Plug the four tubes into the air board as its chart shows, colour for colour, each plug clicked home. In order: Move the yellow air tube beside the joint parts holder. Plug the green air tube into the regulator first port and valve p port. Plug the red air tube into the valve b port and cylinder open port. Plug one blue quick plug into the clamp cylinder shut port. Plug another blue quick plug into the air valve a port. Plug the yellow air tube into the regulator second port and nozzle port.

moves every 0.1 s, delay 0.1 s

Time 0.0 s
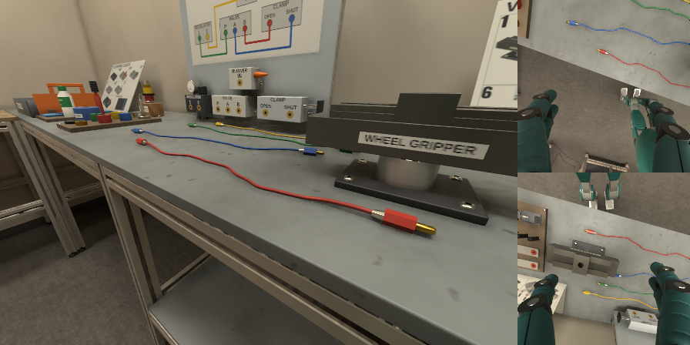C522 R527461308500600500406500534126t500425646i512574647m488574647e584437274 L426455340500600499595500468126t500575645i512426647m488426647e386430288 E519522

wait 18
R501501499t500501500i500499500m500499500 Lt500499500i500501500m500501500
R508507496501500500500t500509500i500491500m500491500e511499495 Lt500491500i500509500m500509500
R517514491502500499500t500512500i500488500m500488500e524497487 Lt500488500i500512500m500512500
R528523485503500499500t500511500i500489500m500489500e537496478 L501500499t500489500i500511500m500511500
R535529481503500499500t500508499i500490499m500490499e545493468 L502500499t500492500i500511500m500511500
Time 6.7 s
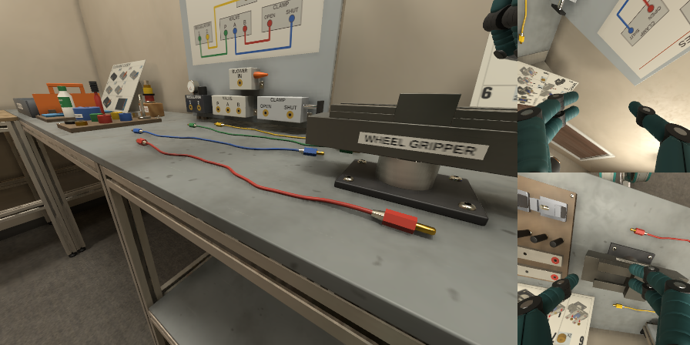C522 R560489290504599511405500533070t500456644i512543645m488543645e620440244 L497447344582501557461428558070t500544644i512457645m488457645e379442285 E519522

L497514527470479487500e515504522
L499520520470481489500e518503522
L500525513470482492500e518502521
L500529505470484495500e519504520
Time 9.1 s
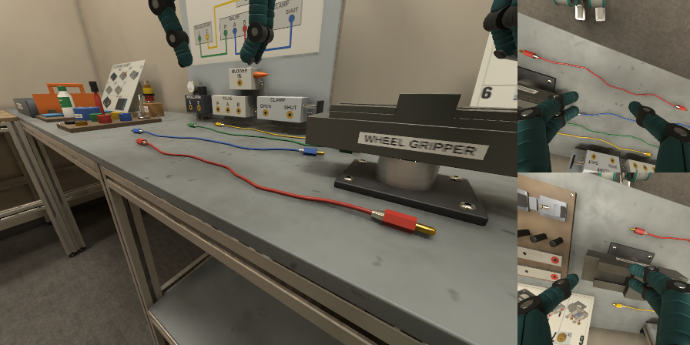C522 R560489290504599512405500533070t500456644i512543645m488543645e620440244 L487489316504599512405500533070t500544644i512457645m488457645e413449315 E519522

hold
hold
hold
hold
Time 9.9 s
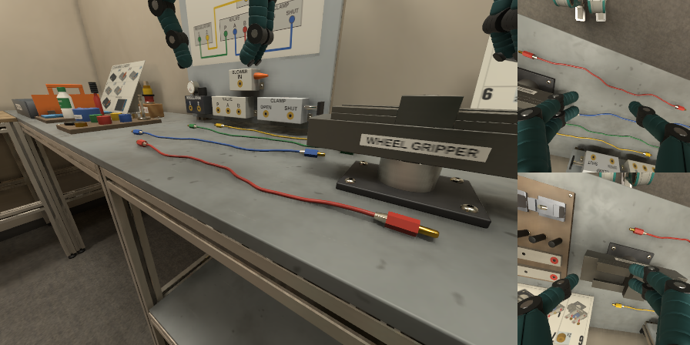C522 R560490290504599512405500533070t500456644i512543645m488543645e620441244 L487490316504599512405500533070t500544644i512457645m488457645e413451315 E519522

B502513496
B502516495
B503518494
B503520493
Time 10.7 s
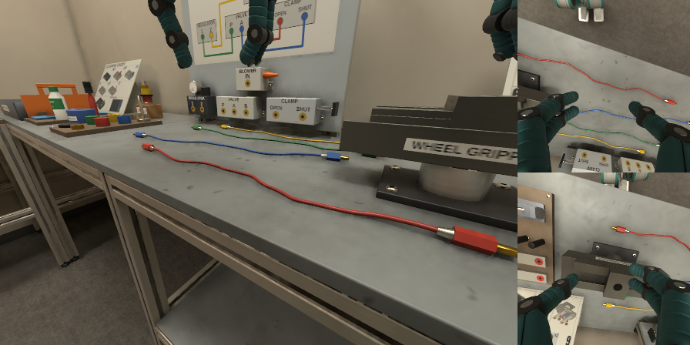C522 R560490290504599512405500533070t500456644i512543645m488543645e621441244 L487490316504599512405500533070t500544644i512457645m488457645e414451314 E519522

B504530490
B504532490
B505534489
B506535488
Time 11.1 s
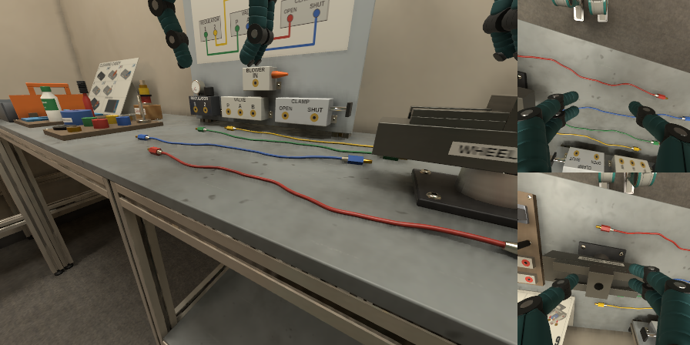C522 R560490290504599512405500533070t500456644i512543645m488543645e621441243 L487490316504599512405500533070t500544644i512457645m488457645e414451314 E519522

B506536488
B506537488
B506538488
B506539487
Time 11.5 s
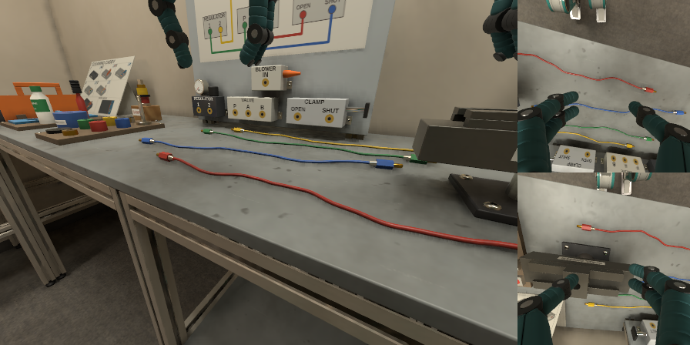C522 R560490290504599512405500533070t500456644i512543645m488543645e622441243 L487490316504599512405500533070t500544644i512457645m488457645e414451314 E519522

B506539487
B507540487
B507540487
B506540487
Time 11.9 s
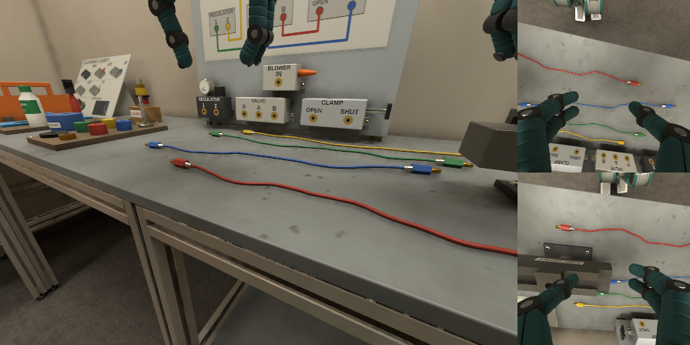C522 R560490290504599512405500533070t500456644i512543645m488543645e622441243 L487490316504599512405500533070t500544644i512457645m488457645e414451314 E519522

B506540487
B506540487
B506539487
B506539487
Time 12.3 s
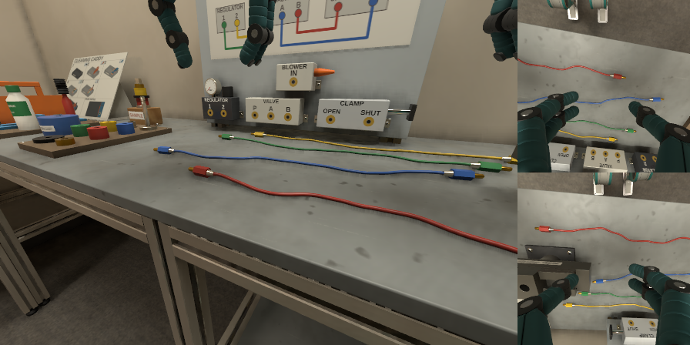C522 R560490290504599512405500533070t500456644i512543645m488543645e622441243 L487490316504599512405500533070t500544644i512457645m488457645e414451314 E519522

B506537487
B506536488
B506536488
B506534489
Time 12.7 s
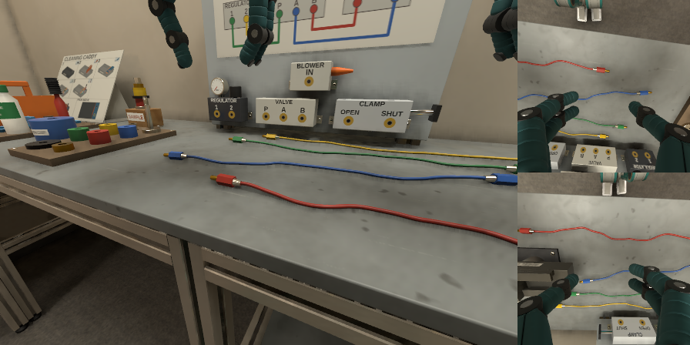C522 R560490290504599512405500533070t500456644i512543645m488543645e621441243 L487490316504599512405500533070t500544644i512457645m488457645e414451314 E519522

B505533489
B505532490
B504529491
B504527491
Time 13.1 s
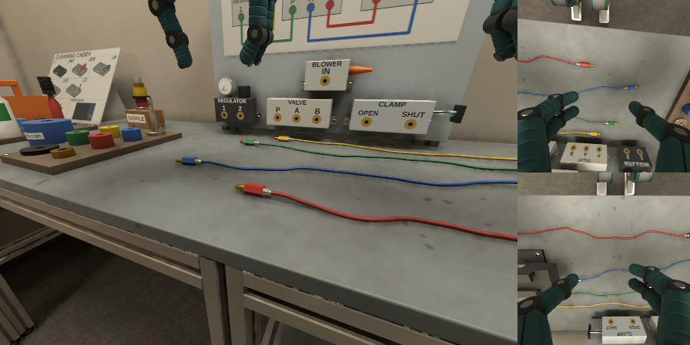C522 R560490290504599512405500533070t500456644i512543645m488543645e621441243 L487490316504599512405500533070t500544644i512457645m488457645e414451314 E519522

B504526491
B504524492
B503521493
B503519494
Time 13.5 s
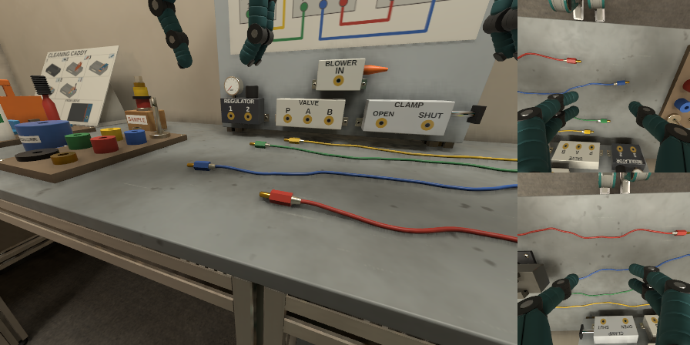C522 R560490290504599512405500533070t500456644i512543645m488543645e621441243 L487490316504599512405500533070t500544644i512457645m488457645e414450314 E519522

B503517495
B502514495
B501511496
B501509497
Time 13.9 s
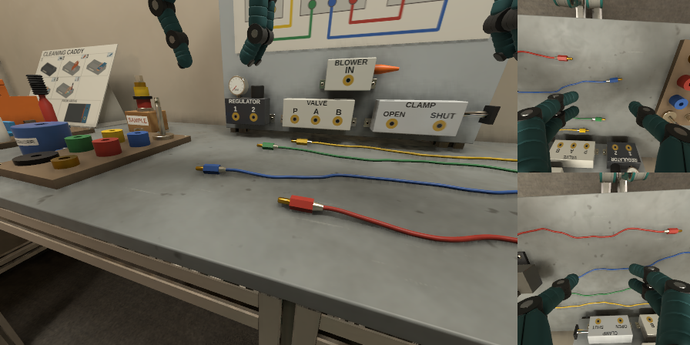C522 R560490290504599512405500533070t500456644i512543645m488543645e621441243 L487490316504599512405500533070t500544644i512457645m488457645e413450314 E519522

B501507498
B501504499
hold
hold
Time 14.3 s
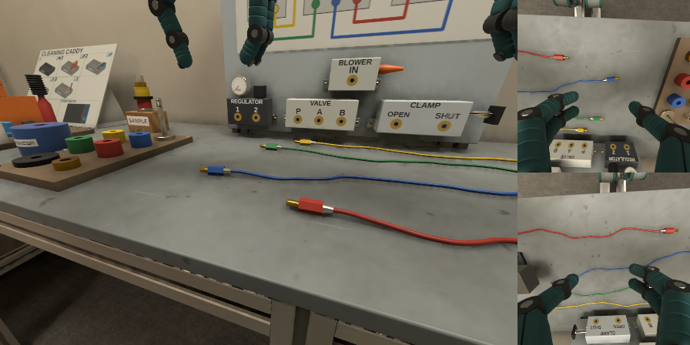C522 R560490290504599512405500533070t500456644i512543645m488543645e620441243 L487490316504599512405500533070t500544644i512457645m488457645e413451315 E519522

hold
hold
hold
E497498
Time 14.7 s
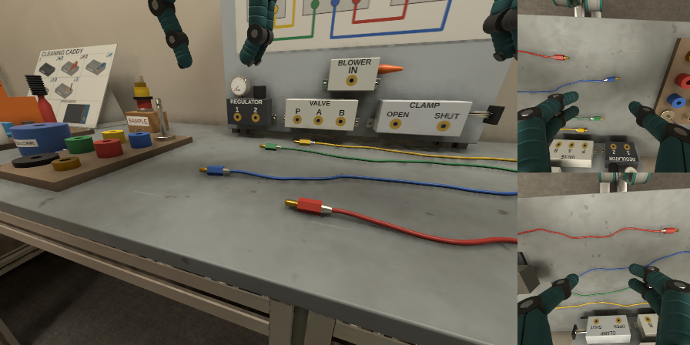C522 R560490290504599512405500533070t500456644i512543645m488543645e620441244 L487490316504599512405500533070t500544644i512457645m488457645e413451315 E519522

E479489
E452474
E430463
E428461
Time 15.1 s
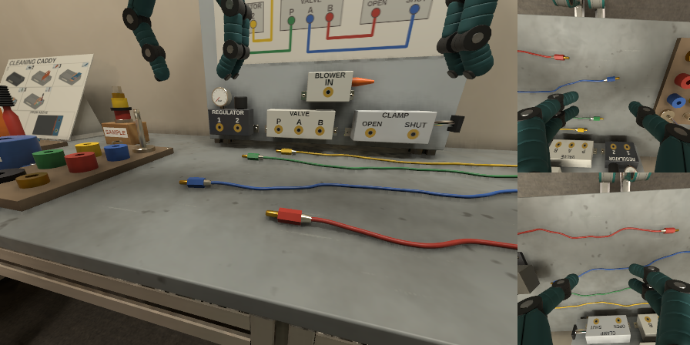C518 R553491297503599512402500522070t500456644i512543645m488543645e617442257 L477491314503599512402500522070t500544644i512457645m488457645e403452304 E513519

E449472
hold
hold
hold
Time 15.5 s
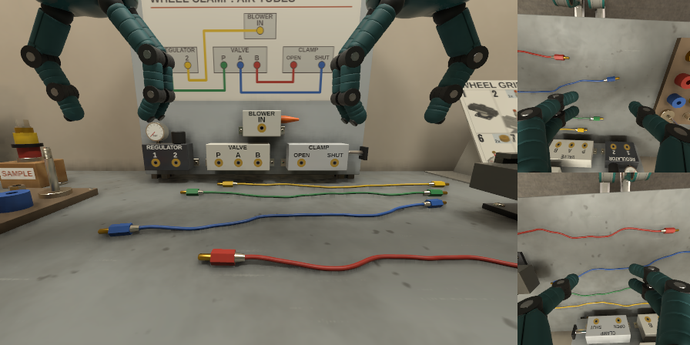C512 R536494306500599512400500500070t500456644i512543645m488543645e608445281 L459494306500599512400500500070t500544644i512457645m488457645e389455282 E500512

hold
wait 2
R508502508500506500500t500503497i500497495m500497495 L504501509504501496500
R517503517500512500500t500508492i500488485m500488485 L510504520510503492500
R527505527500519501500t500512486i500488486m500488486 L516510531515504488500
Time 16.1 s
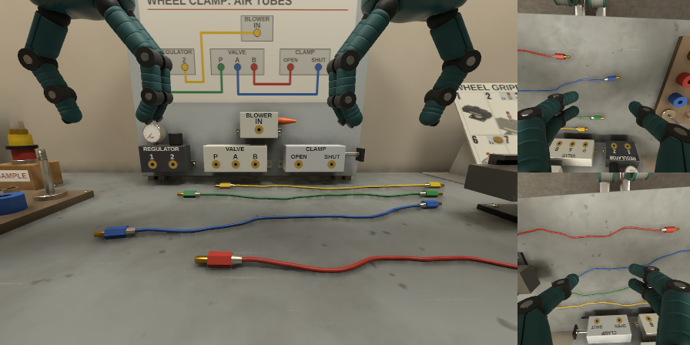C512 R537494308500599512400500503068t500457643i512542644m488542644e608445281 L459494308502599515400502500070t500544644i512457645m488457645e388455281 E500512

R535507535500524501500t500510489i500489491m500489491 L520516540519505485500
R539509539499527501500t500507493i500490497m500490497 L521525544520506484500
R541509541500529500500i500494500m500494500 L520532544520506484500
R541512541500528500500t500503500i500495500m500495500 L518536542518505486500
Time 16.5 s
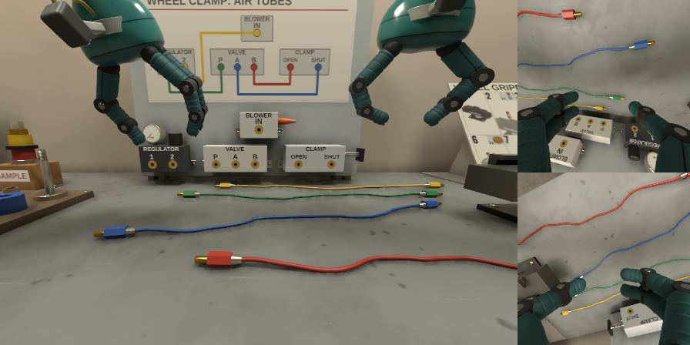C512 R551497321503599511407499536040t500470630i512527631m488527631e613448278 L467501324523590538403520510070t500544644i512457645m488457645e385464279 E500512

R541515540500527500500t500505500e502505501 L515536538516504488500
R539518539500525500500t500501500i500497499m500497499 L509529529511502491500
R539519540501525500500t500504498i500495498m500495498 L503522519507501494500
R538521539501524500500t500501500i500499500m500499500 L500512509
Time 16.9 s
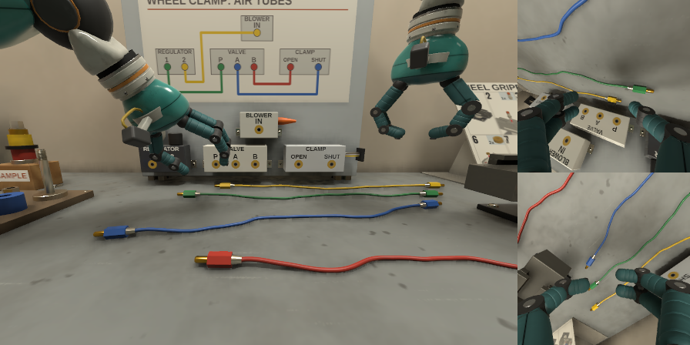C512 R569503339506599508429499570031t500474629i512522631m488522631e614451278 L474515340539575554408533522070t500544644i512457645m488457645e384478277 E500512

R539521539501524500500t500506498i500496499m500496499
R539522539500524500500t500502501i500502501m500502501
R538522538500524501500t500501501 L500500500
R537524534501523500500i500503501m500503501
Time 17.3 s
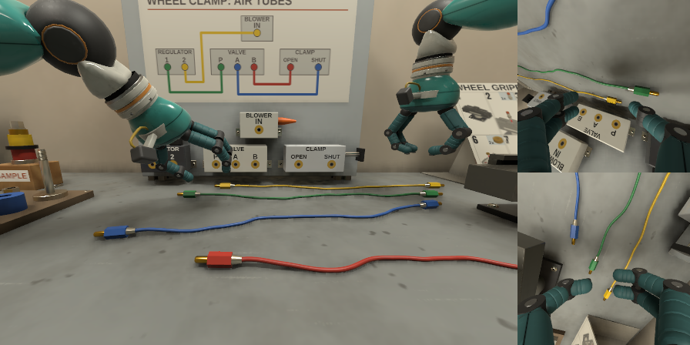C512 R587512355508600505459499591024t500478628i512519630m488519630e609457284 L474518343541572556409534523070t500544644i512457645m488457645e383481277 E500512

R535525529501522500500
R527523518501517500500
R518519508501511500500
R508510503501505499500
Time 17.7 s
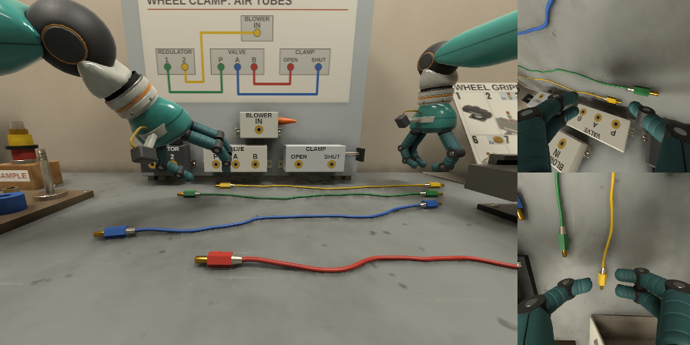C512 R601523367508600502489499599028t500477630i512522631m488522631e600464291 L474518343541572556409534523070t500544644i512457645m488457645e383481277 E500512

hold
R500500500500500500500
hold
hold
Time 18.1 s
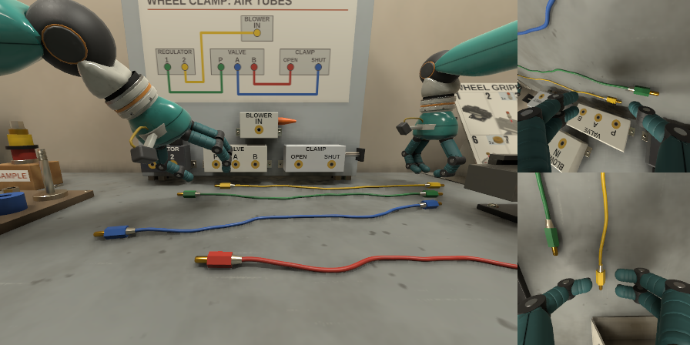C512 R604525367509600502494498600028t500477630i512522631m488522631e599466292 L474518343541572556409534523070t500544644i512457645m488457645e383481277 E500512

R499500500 L500508508e502500502
L500515515
L500515516
L500512512
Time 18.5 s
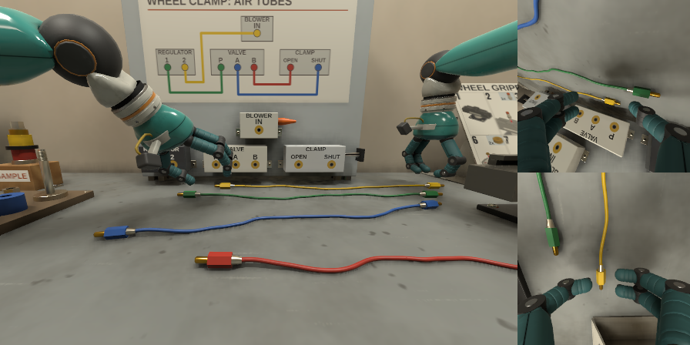C512 R604525367508600502494498600028t500477630i512522631m488522631e599466292 L474521346541572556409534523070t500544644i512457645m488457645e384482278 E500512

L500510505
L500510497
L500506485
L500502475
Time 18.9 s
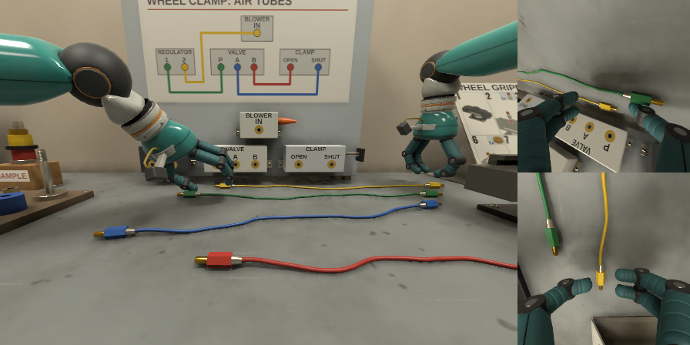C512 R604525367508600502494499600028t500477630i512522631m488522631e599466292 L474526349541572556409534523070t500544644i512457645m488457645e385484278 E500512

L500498474500500500500
L501494480
L505489497
L510488514
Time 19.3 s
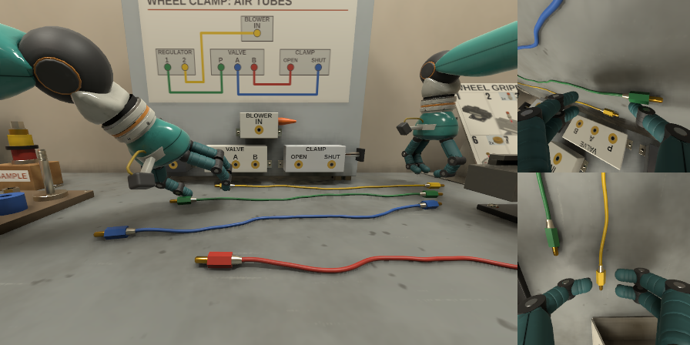C512 R604525367508600502494499600028t500477630i512522631m488522631e599466292 L474525339541572556409534524070t500544644i512457645m488457645e382484275 E500512

L517493527
L522499534
L524500537
L524500536
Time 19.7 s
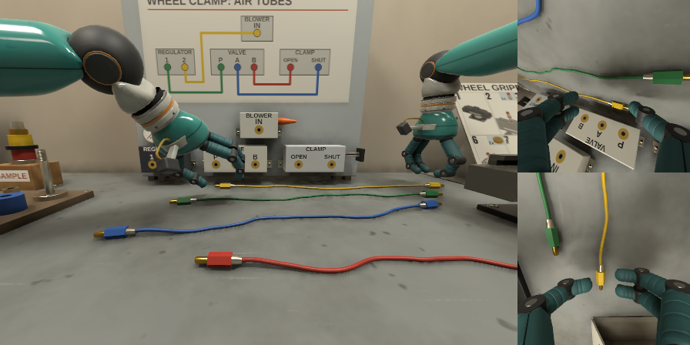C512 R604525367509600502494499600028t500477630i512522631m488522631e599466292 L480522349541572556409534523070t500544644i512457645m488457645e390485282 E500512

L520501531
L515503527
L508506519
L503509510
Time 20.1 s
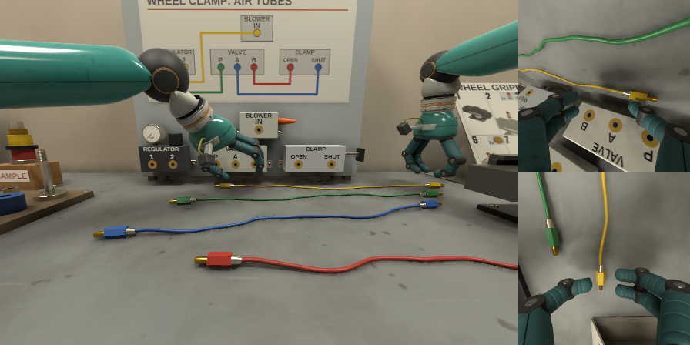C512 R604525367509600502494499600028t500477630i512522631m488522631e599466292 L489523363541572556409534523070t500544644i512457645m488457645e402486290 E500512

L500509499
L499507488
L499504478
L500502472
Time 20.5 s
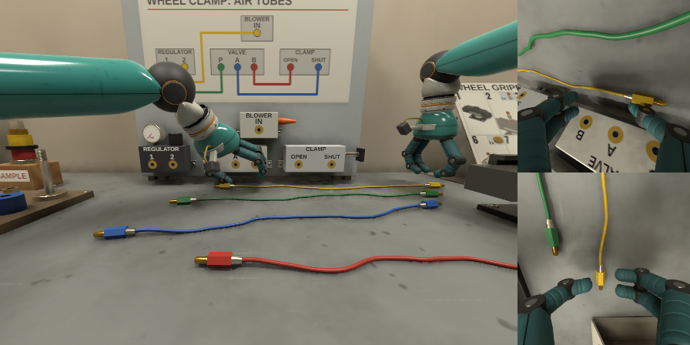C512 R604525367508600502494499600028t500477630i512522631m488522631e599466292 L490526363541572556409534524070t500544644i512457645m488457645e403488290 E500512

L500500470
L500497472e489497494
L500490485
L500484498
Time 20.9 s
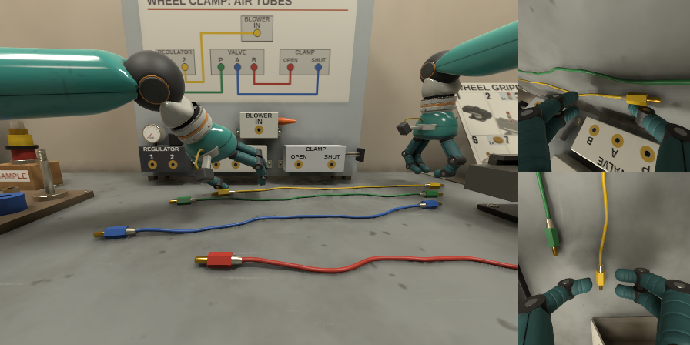C512 R604525367508600502494499600028t500477630i512522631m488522631e599466292 L490526351541572556409534523070t500544644i512457645m488457645e398489287 E500512

L501489502
hold
hold
hold
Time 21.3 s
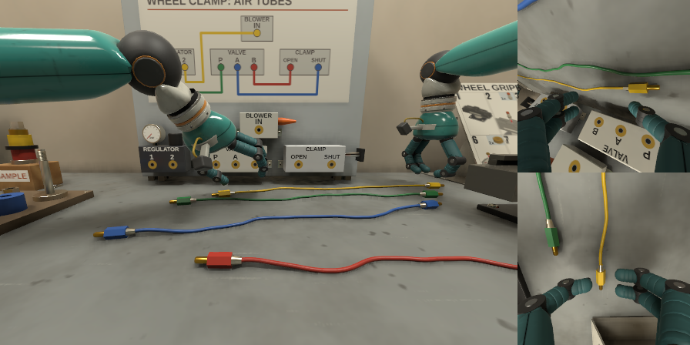C512 R604525367508600502494499600028t500477630i512522631m488522631e599466292 L490522350541572556409534523070t500544644i512457645m488457645e398486288 E500512

L499499500497495500500t500495494i500509489m500509489
L498499499495490499500t500489489i500512486m500512486
L498498498492484499500t500488487i500511488m500511488
L498499497489479499500t500491490i500510494m500510494
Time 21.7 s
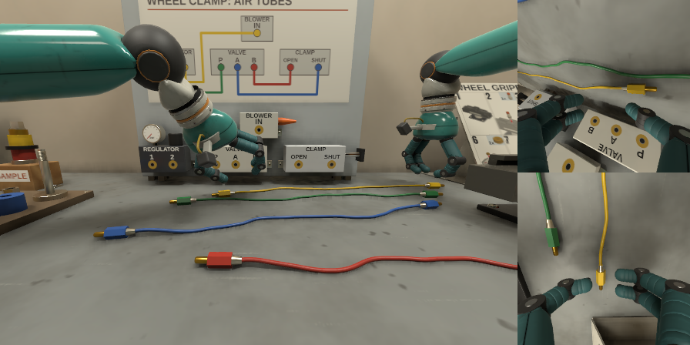C512 R604525367508600502494499600028t500477630i512522631m488522631e599466292 L489522350536574556407536512051t500536636i512468634m488468634e399486288 E500512

L497499498488476499500t500495495i500509498m500509498
L497500499488475499500i500506499m500506499
L497500499488475499500t500496500i500504500m500504500
L498500500488475499500t500495500
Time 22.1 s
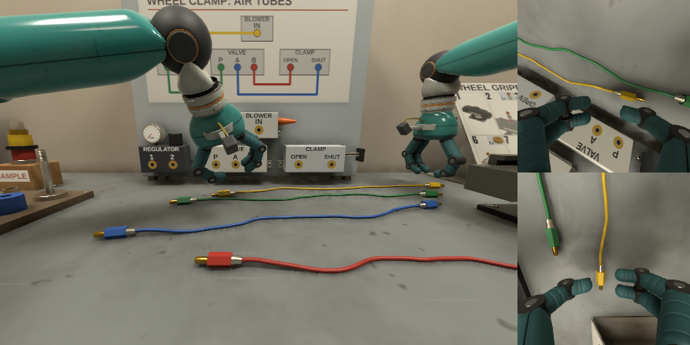C512 R604525367508600502494499600028t500477630i512522631m488522631e599466292 L487522349518584552411536473036t500529629i512476630m488476630e407486293 E500512

L498501500488475499500t500499500i500502500m500502500
L498501500488475499500t500499499i500504499m500504499
L497502500487475499500t500499500i500501500m500501500
L497502501487475499500t500495499i500503499m500503499
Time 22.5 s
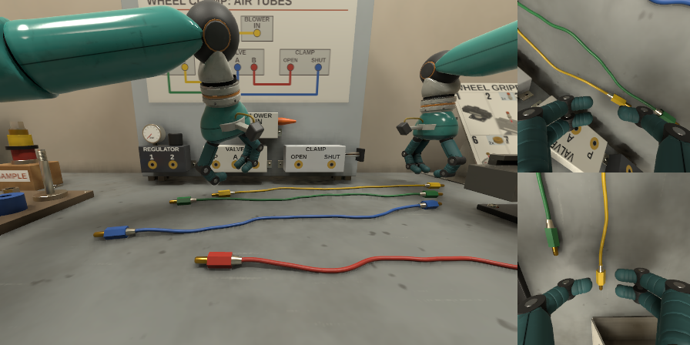C512 R604525367509600502494499600028t500477630i512522631m488522631e599466292 L486522349502592540429530436029t500526629i512480630m488479630e417485297 E500512

L498503502488475499500t500498501i500498501m500498501
L498502502488475499500e519495505
L498503501488475499500e516489505
L497503501488475499500i500499500m500499500e514486505
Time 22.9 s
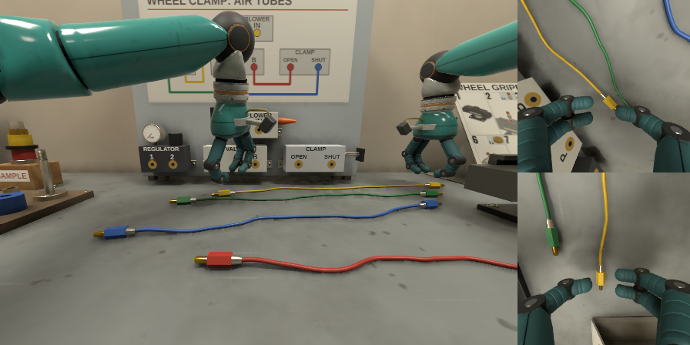C512 R604525367508600502494499600028t500477630i512522631m488522631e599466292 L485523349493598520460516410028t500523629i512479631m488479631e426483299 E500512

L497503502488475498500e513484504
L497503502488475498500
L498503503489476499500
L498504502489479499500
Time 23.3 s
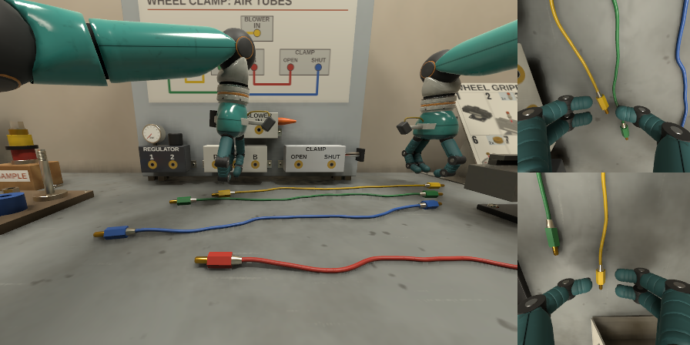C512 R604525367508600502494498600028t500477630i512522631m488522631e599466292 L483525349491600499497499400028t500524630i512478631m488478631e432478301 E500512

L498502502492484499500
L498502501495488499500
L499501500497494500500
hold
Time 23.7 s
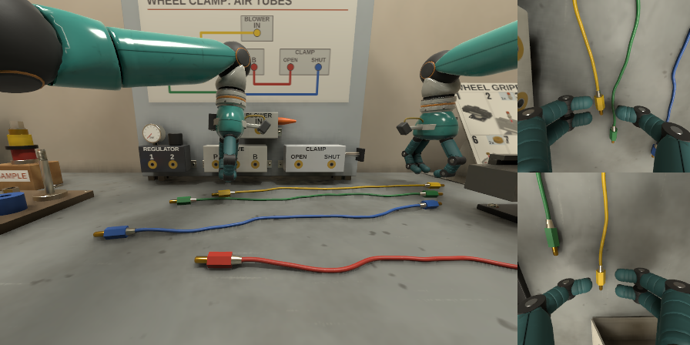C512 R604525367508600502494499600028t500477630i512522631m488522631e599466292 L483526350494599487520488403028t500524630i512478631m488478631e438478302 E500512

hold
hold
R500503499 L500504501501497500500
R500507498 L500508502501494500500
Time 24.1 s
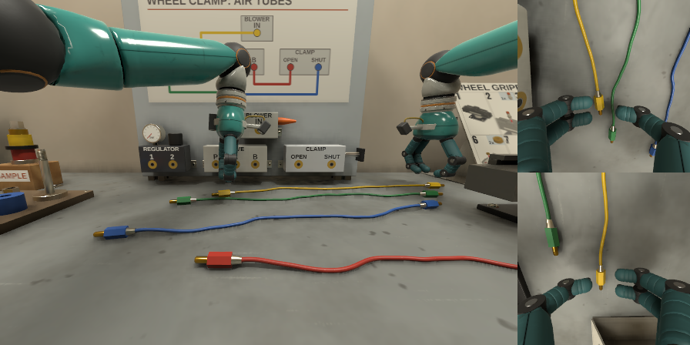C512 R604525367508600502494498600028t500477630i512522631m488522631e599466292 L483526350494599486520488403028t500524630i512478631m488478631e439478302 E500512

R500512498500501500500 L500512503500494500500
R500515498e503503498 L501515503500495500500
R500514499 L501514501
R500510500 L500511500
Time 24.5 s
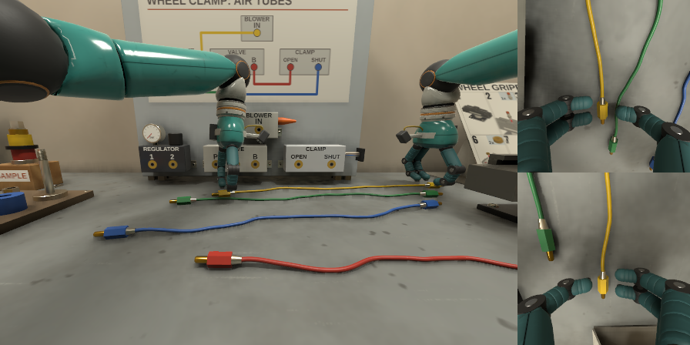C512 R604531366509600502495499600028t500477630i512522631m488522631e601467291 L483531351495599486528488405028t500524630i512478631m488478631e439480301 E500512

R499506500 L500506500
hold
hold
hold
R500501500 L500501500i500499500
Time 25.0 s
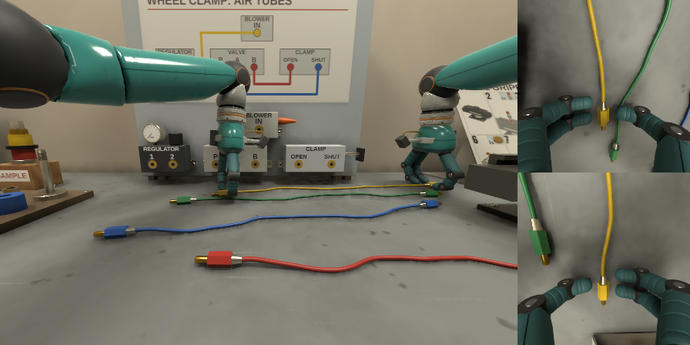C512 R603533366509600502495498600028t500477630i512522631m488522631e600468291 L483533351495599486528488405028t500524630i512478630m488478631e439482301 E500512

R500502500
L500502500
hold
L500501500i500499501
hold
Rt500505500i500496500m500496500 Lt500495500i500503501m500504500
Rt500506500i500495500m500495500 Li500504501m500505500
